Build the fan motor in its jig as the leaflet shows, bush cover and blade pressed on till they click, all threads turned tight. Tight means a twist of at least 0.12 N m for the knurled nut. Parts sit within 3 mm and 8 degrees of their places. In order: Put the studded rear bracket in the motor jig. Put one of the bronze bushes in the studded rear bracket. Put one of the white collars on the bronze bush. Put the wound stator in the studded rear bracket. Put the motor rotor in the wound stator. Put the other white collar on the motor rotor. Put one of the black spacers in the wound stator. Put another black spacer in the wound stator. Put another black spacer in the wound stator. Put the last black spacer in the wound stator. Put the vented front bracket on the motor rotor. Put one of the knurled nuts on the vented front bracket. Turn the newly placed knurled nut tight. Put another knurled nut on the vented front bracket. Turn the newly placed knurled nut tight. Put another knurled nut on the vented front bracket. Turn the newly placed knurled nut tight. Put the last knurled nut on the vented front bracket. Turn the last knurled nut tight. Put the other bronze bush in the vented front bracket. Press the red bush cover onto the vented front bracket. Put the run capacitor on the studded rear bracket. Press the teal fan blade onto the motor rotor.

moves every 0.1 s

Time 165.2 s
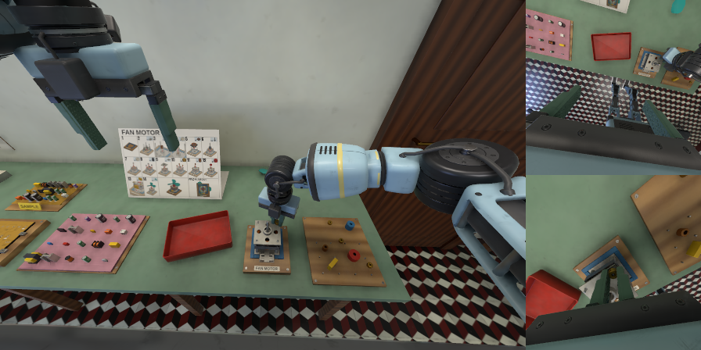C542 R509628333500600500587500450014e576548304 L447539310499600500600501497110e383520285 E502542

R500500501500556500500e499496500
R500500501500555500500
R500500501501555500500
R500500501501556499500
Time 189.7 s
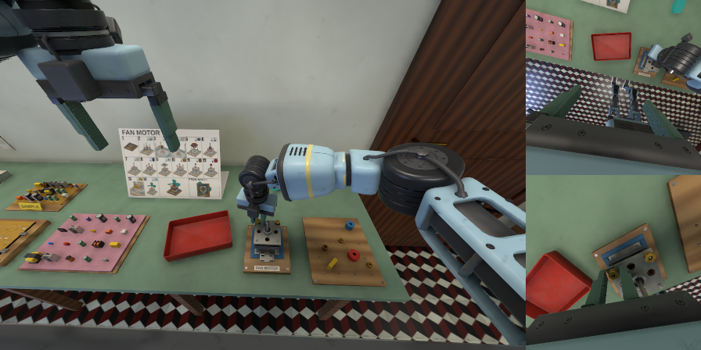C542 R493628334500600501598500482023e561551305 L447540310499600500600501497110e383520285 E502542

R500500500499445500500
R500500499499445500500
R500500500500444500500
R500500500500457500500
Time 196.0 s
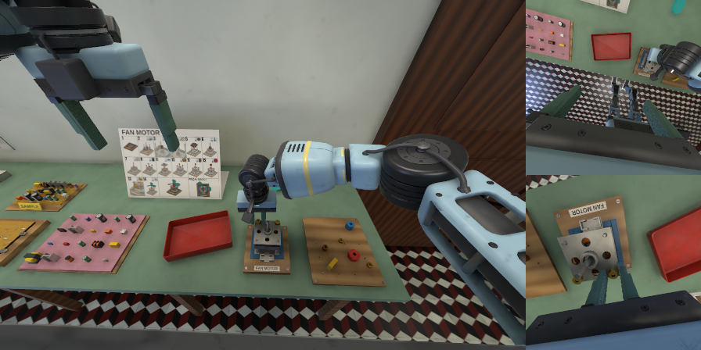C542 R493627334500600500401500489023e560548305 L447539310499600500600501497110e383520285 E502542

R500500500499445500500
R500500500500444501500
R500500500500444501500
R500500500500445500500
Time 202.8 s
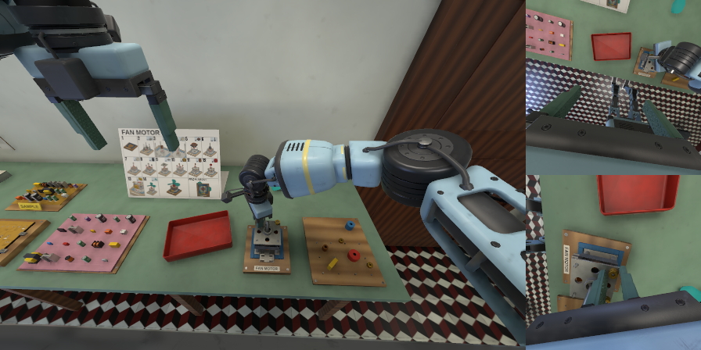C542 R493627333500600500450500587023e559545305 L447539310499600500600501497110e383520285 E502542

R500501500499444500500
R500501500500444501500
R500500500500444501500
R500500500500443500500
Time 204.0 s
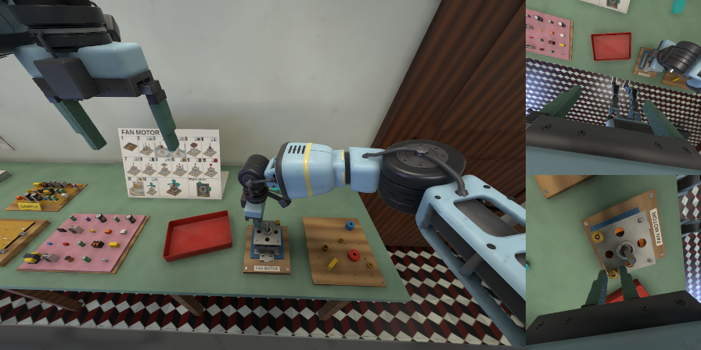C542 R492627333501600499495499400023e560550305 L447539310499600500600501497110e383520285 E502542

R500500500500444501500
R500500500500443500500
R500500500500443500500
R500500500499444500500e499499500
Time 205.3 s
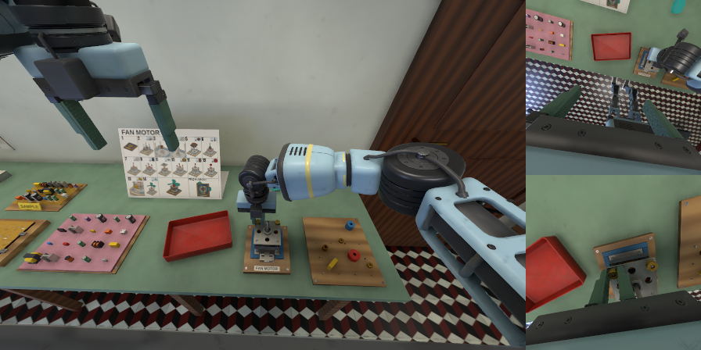C542 R493628334500600501600500496014e561551305 L447539310499600500600501497110e383520285 E502542

R500500500500501500494
R500500500500504500500
R500500500500523500500
R500500500500544500504
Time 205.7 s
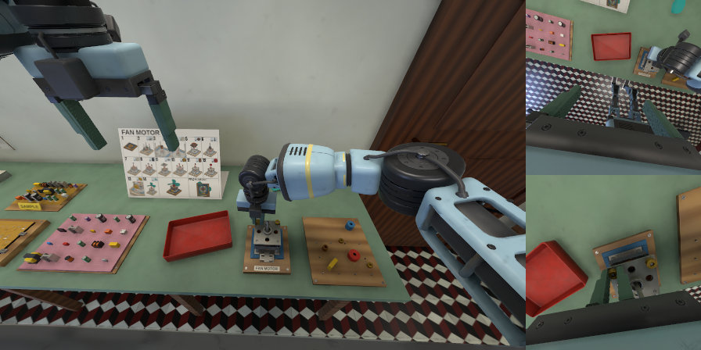C542 R493628334500600500598500481014e561551305 L447539310499600500600501497110e383520285 E502542

R500500500500554500500
R500500500500555500500e498496500
R500500500501555500500
R500500500501555499500
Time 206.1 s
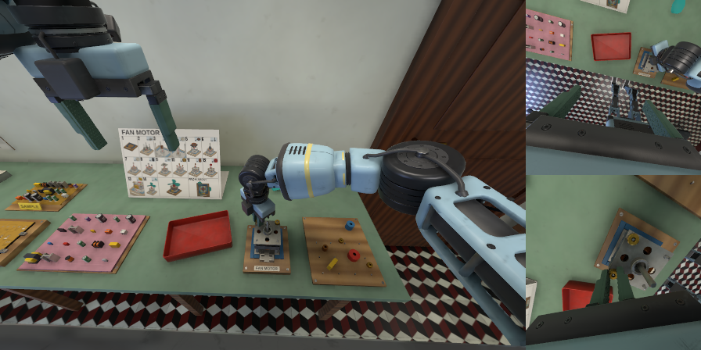C542 R493628334500600500552500415014e561550305 L447539310499600500600501497110e383520285 E502542

R500500500500555500500
R500500500500555500500
R500500500500555500500
R500500500501556500500
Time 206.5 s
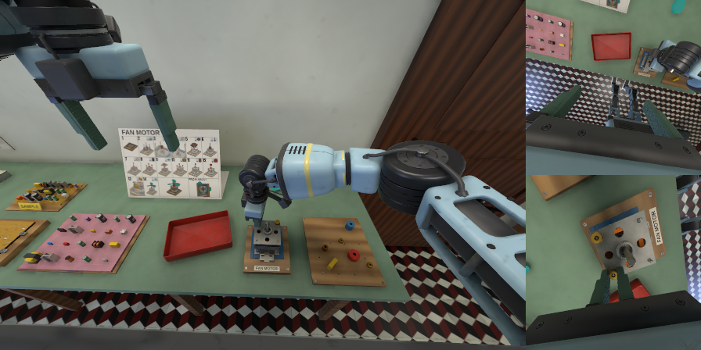C542 R493628334500600499472499404014e561550305 L447539310499600500600501497110e383520285 E502542

R500500500501556499500e498495500
R500500500500555499500
R500500500500555500500
R500500500501555500500
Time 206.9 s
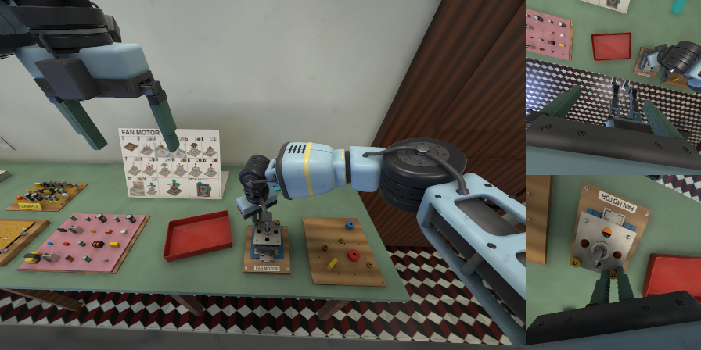C542 R493628334500600499410499457014e561549305 L447539310499600500600501497110e383520285 E502542

R500500500501555499500
R500500500500556499500e498494500
R501500500500556500500
R501499500500552500500
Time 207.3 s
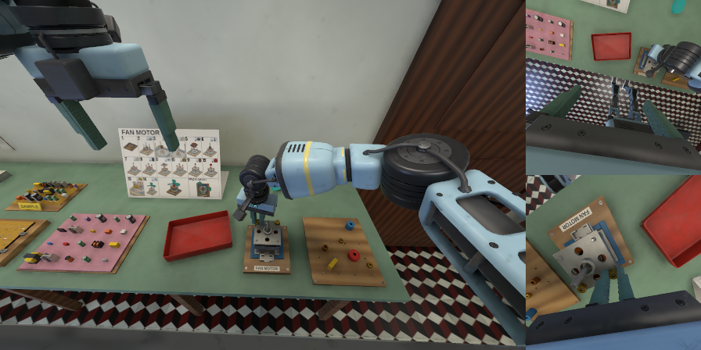C542 R493628333499600499407499538015e560547305 L447539310499600500600501497110e383520285 E502542

R501499500500533499500
R501500500500513499490
hold
R501500500500500500500
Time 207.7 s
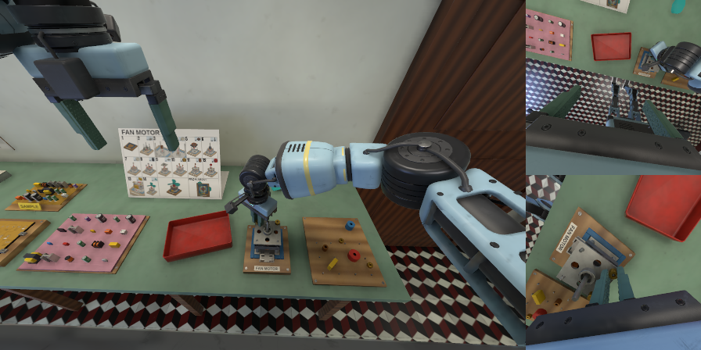C542 R493628333499600500423500564015e560547305 L447539310499600500600501497110e384520285 E502542

hold
hold
R501500500500513500500
R501500500500525500500
R500500500500518500500
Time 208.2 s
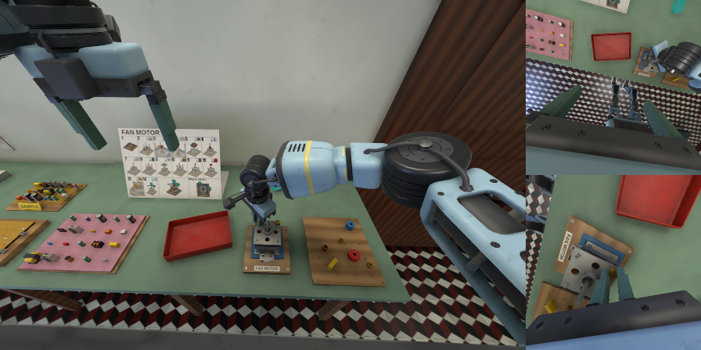C542 R493628334499600500439500579014e560546305 L447539310499600500600501497110e383520285 E502542

R500500499500506500504
hold
hold
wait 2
R500500500500513499500
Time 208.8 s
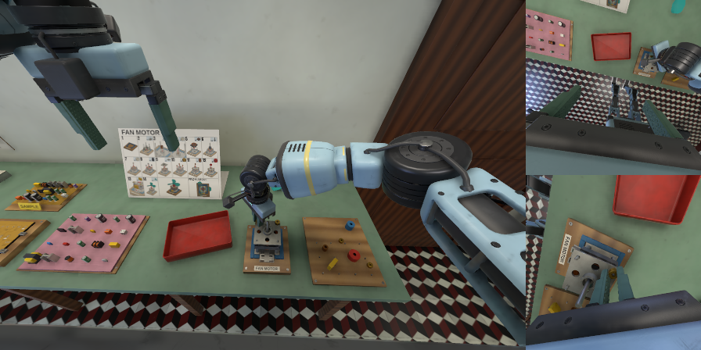C542 R493628334499600500440499580014e560546305 L447539310499600500600501497110e383520285 E502542

R500500499500525499500
R500500500500519500500
hold
hold
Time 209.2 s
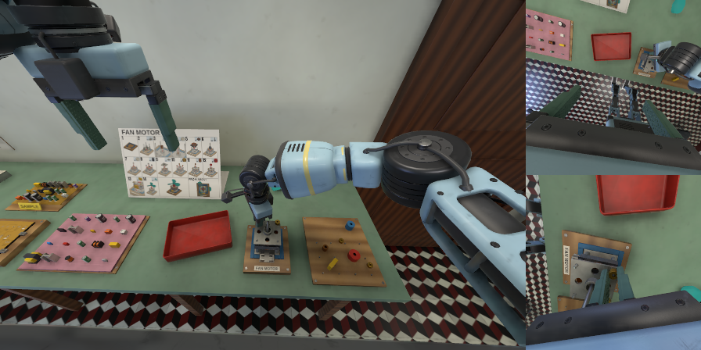C542 R493628333499600500461500592015e560546305 L447539310499600500600501497110e384520285 E502542

R501500500500514500500
R500500500500526500500
R500500500500519500500
hold
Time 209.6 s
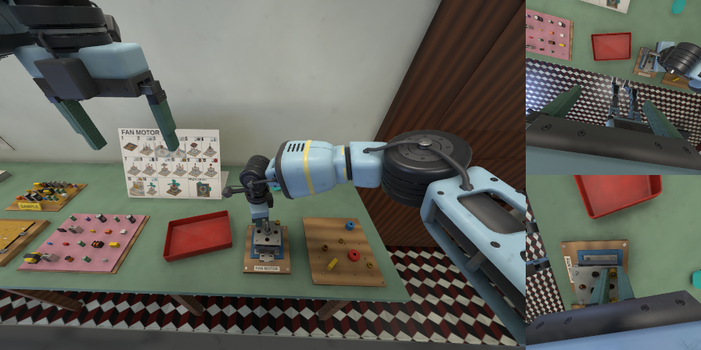C542 R493628334499600500484500599015e560546305 L447539310499600500600501497110e383520285 E502542

R500500500500501500500
hold
R500500500500500500510
R500500500500500500508
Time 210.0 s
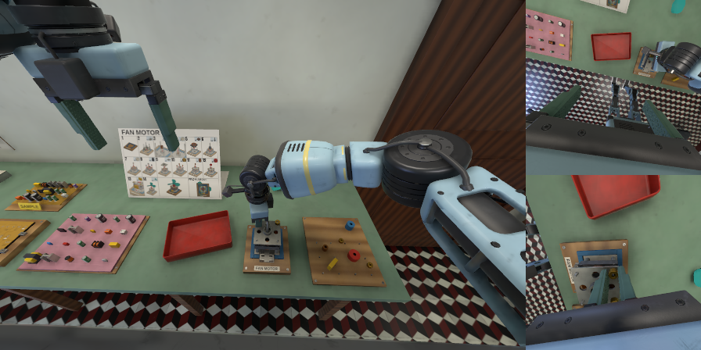C542 R493628334499600500485500599024e560546305 L447539310499600500600501497110e383520285 E502542

R500499500
R500494500
R500486500
R502471500500499500500
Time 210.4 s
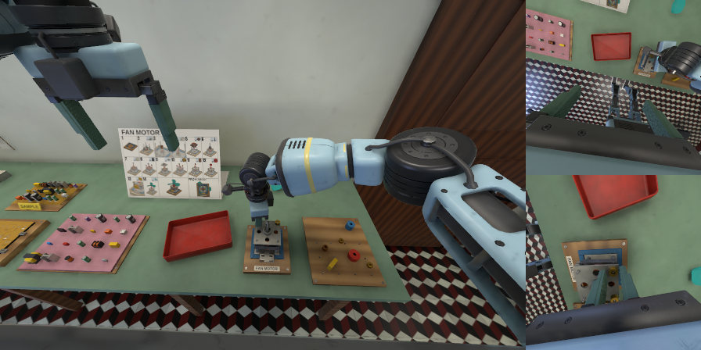C542 R493625334499600500485500599023e560544305 L447539310499600500600501497110e383520285 E502542

R505458499500496500503e509472497
R512452499500490500500
R520454498499484500500
R533465497499474500500
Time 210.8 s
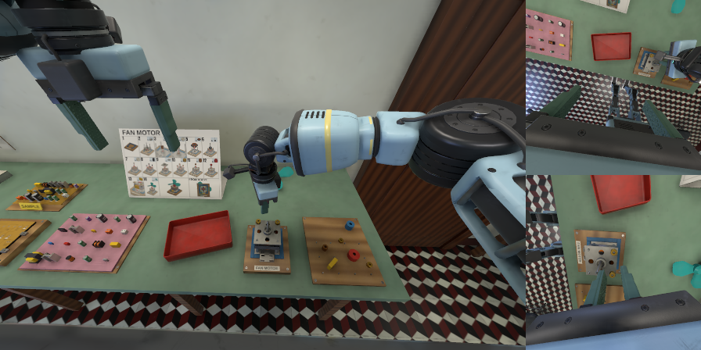C542 R498606333499600500471500596026e568532304 L447540310499600500600501497110e384520286 E502542

R544476497500466500500
R550492497500461500500
R552505496499459499500
R550515495499460499500
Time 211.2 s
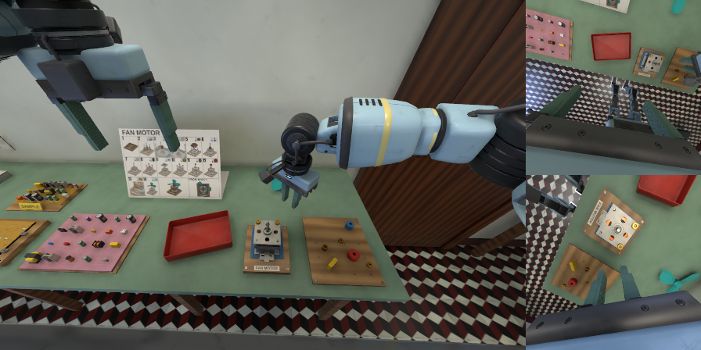C542 R519601332500600500424500565026e588531299 L447540310499600500600501497110e383520285 E502542

R548521496500461500500
R547526496500463500500
R546529497500464500500
R543532497499465500500e529514484
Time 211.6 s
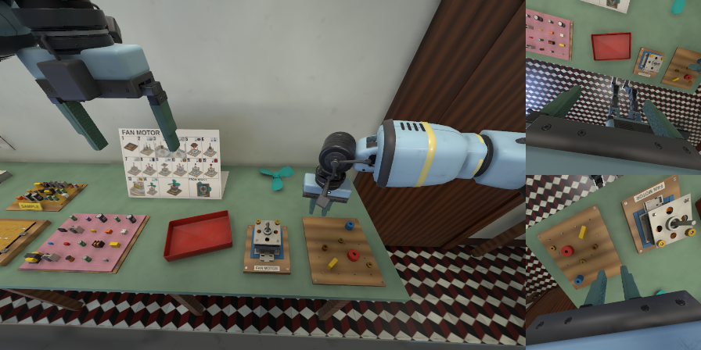C542 R540611331499600500401499513026e605538292 L447540310499600500600501497110e383520285 E502542

R541534496499467500500
R539535497500469500500
R537536497501470500500
R533537497500474500500
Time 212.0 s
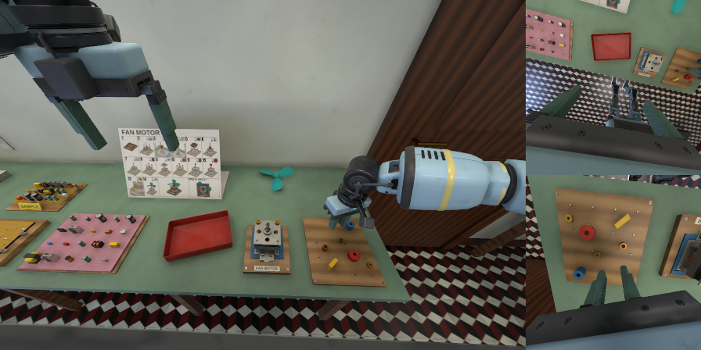C542 R557627329500600500406500466026e615545285 L447539310499600500600501497110e383520285 E502542

R527535498500479500500
R517528499500486500500
R508519499500493500500
R503510500
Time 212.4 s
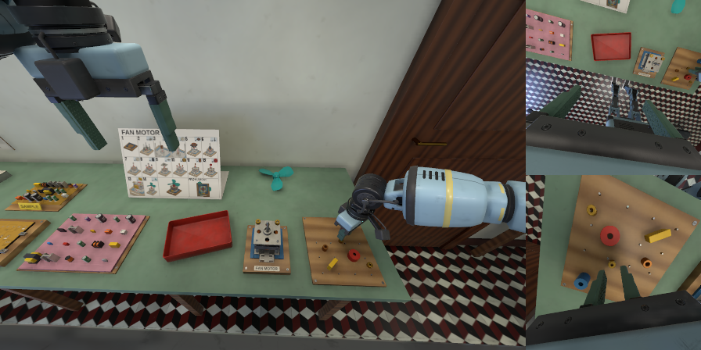C542 R566639328500600500416499445026e618551282 L447539310499600500600501497110e383520285 E502542

hold
R500501500
hold
hold
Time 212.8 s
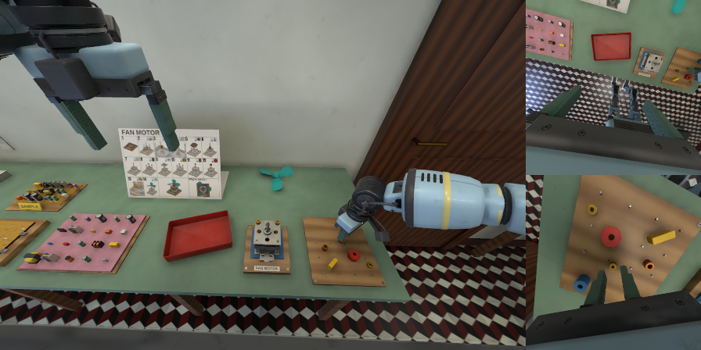C542 R566640328500600500416499445026e618552282 L447539310499600500600501497110e383520285 E502542

R499499500500499500500
hold
hold
R501511500e496502503
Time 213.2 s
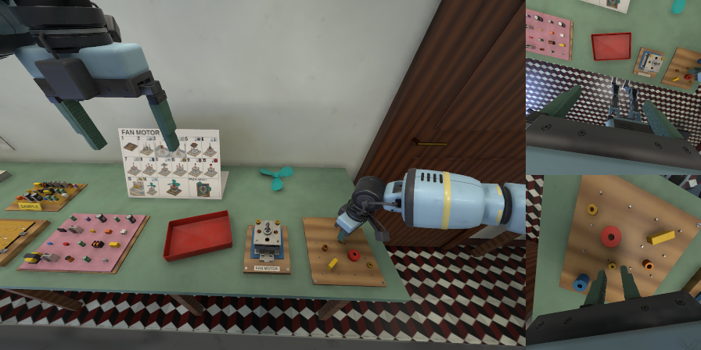C542 R566640328500600500417499444026e618551282 L447539310499600500600501497110e383520285 E502542

R501520501
R501519501
R500513500
R500507500
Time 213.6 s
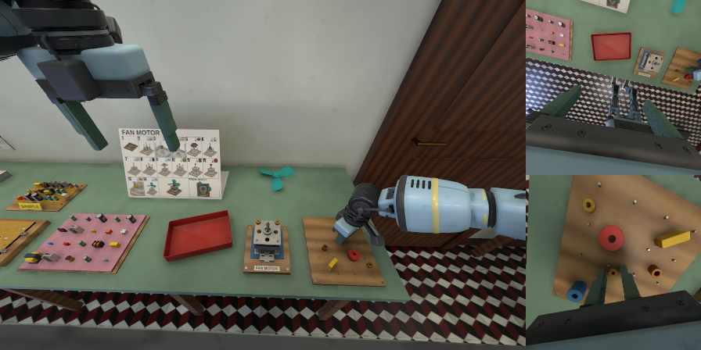C542 R566648329500600500417499444026e616555284 L447540310499600500600501497110e383520285 E502542

R500504499
R500502500
hold
R500500500
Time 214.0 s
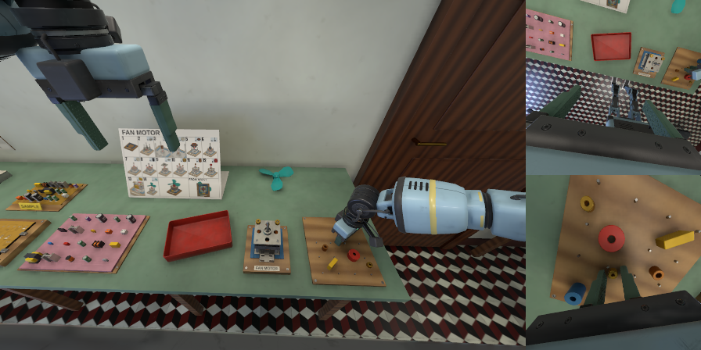C542 R566649329500600500417499444026e616555284 L447540310499600500600501497110e383520285 E502542

R500500500500500499485
hold
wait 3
R500500500500500500496
hold
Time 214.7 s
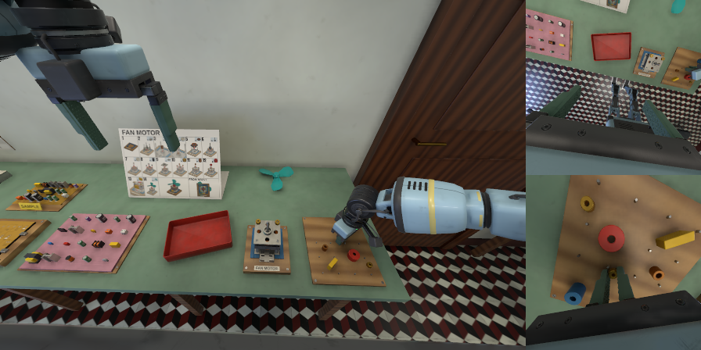C542 R566649329501600500417500444014e616555284 L447540310499600500600501497110e383520285 E502542

hold
R500495500
R498489499500498500500
R490475499500486501500
R479464497500471501500
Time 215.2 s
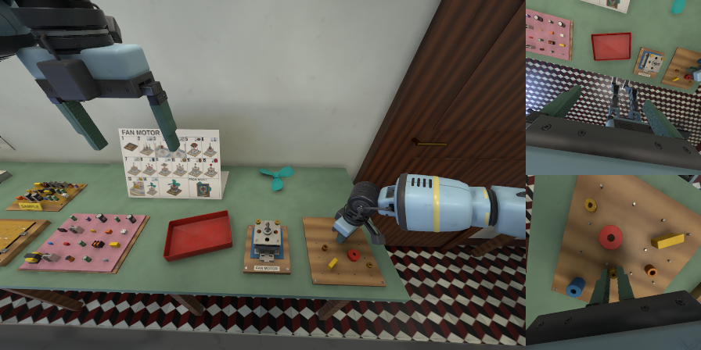C542 R564643329500600500422500437014e616553284 L447540310499600500600501497110e383520285 E502542

R470460496500459500500
R465464496499452500500e485480513
R464468496499449500500e482481515
R464471495500449500500e481484514
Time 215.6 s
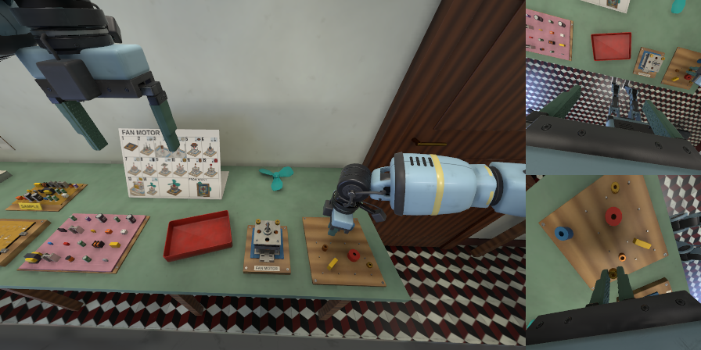C542 R550627326500600500481500402014e611544288 L447539310499600500600501497110e383520285 E502542

R464473495500449500500e480487513
R464474496499449500500e478488513
R463478495499449500500e477490513
R464480496499449501500e475491513
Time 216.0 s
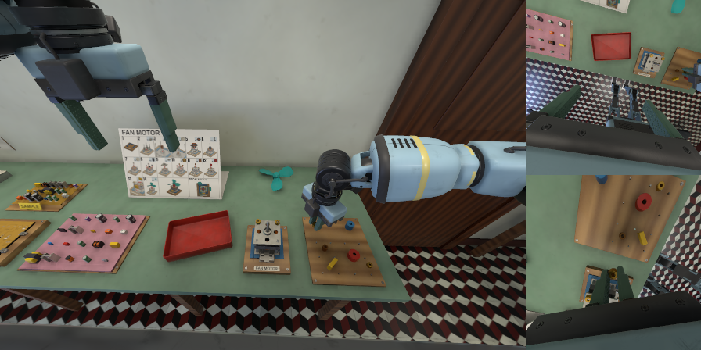C542 R534616324501600500555500417014e601538294 L447540310499600500600501497110e383520285 E502542

R464481496499449501500
R464484495500449500500
R463486495500449500500
R464489495500449500500
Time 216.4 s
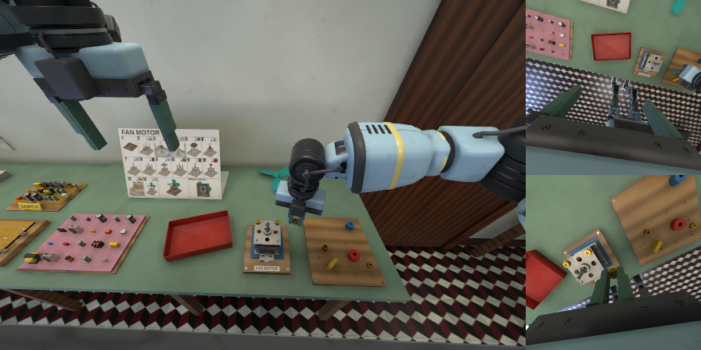C542 R518608322500600500598500480014e590536299 L447539310499600500600501497110e383520285 E502542

R464493496499449500500e470498509
R464497496499448500500e468500509
R464504496500449501500e469506508
R465514495500451501500
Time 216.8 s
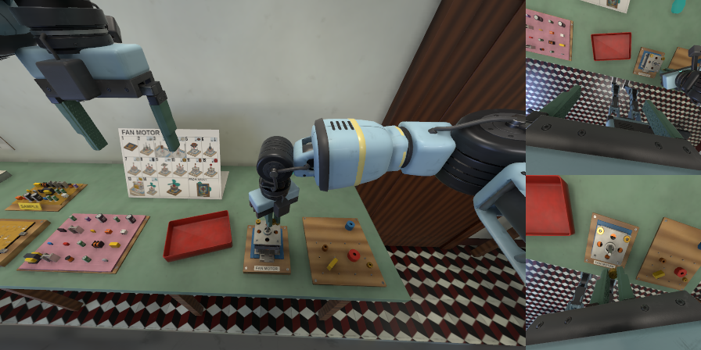C542 R502607319500600500584500555014e576537303 L447540310499600500600501497110e384520285 E502542

R471525496500459501500
R479536496500469500500
R489531499500482500500
R496520500
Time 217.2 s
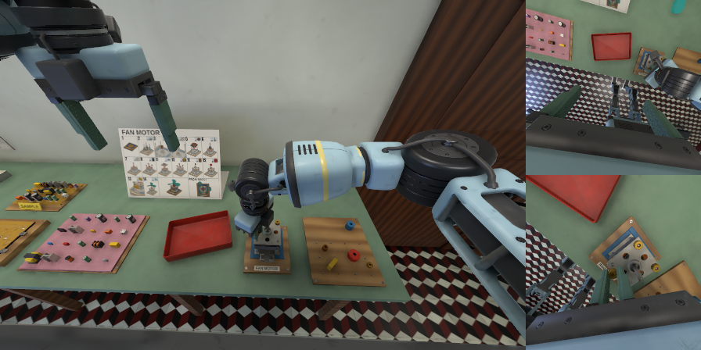C542 R492620318500600500549500587014e566546305 L447540310499600500600501497110e384520285 E502542

R500511500
R500505499501500500500
R500501500
hold
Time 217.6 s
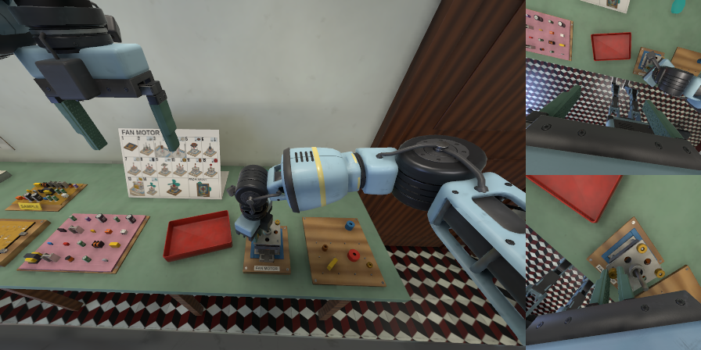C542 R492623318500600500548500588014e565548305 L447539310499600500600501497110e383520285 E502542

hold
hold
R501502500
R502504499499499500500
R501505499
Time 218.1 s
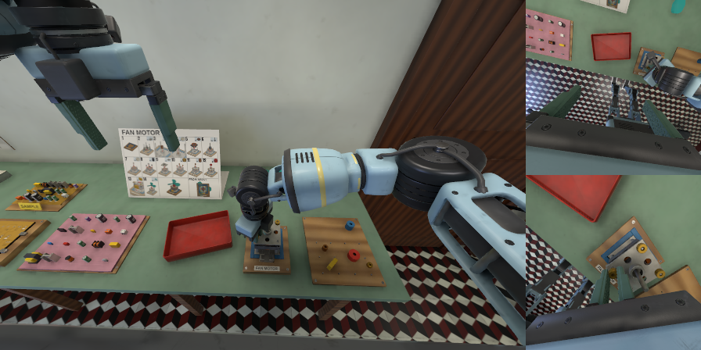C542 R492624318500600500548500588014e566548305 L447540310499600500600501497110e383520285 E502542

R500505500500500500500
R500506499
R500506499
hold
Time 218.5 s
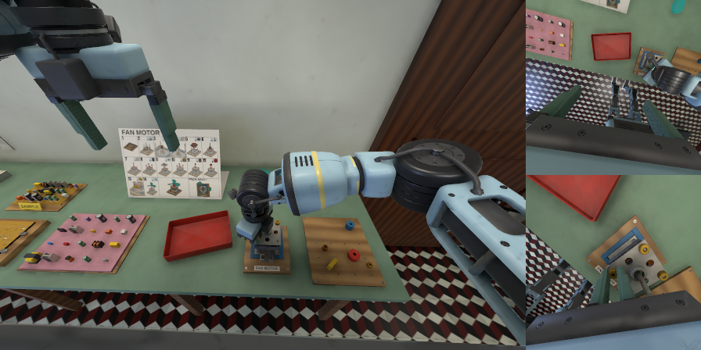C542 R492626318500600500548500588014e565549305 L447539310499600500600501497110e383520285 E502542

hold
hold
R500501500
hold
R500502500
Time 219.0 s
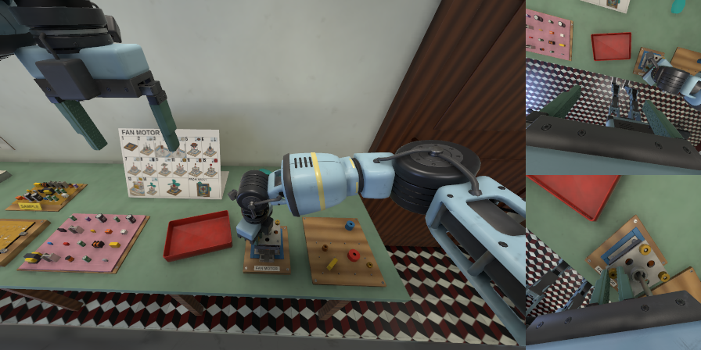C542 R492627318500600500548500588014e565550305 L447539310499600500600501497110e383520285 E502542

R500502500500504500500
R500501501500524500500
R500501501501545500500
R500501501501555500500e499498500
